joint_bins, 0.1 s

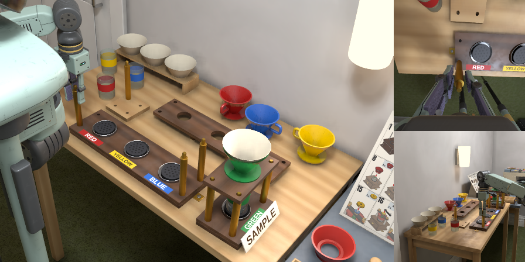R joints -107 101 65 135 64 99 145, 470 181 130, -1 0 -100, 3 -100 0, 25. Torso joints 602. Base. Camera -180 -765 906, 62 48 -62, 65 -76 6

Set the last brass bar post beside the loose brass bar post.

128 128 127 127 127 129 128 58 128 128 128 128
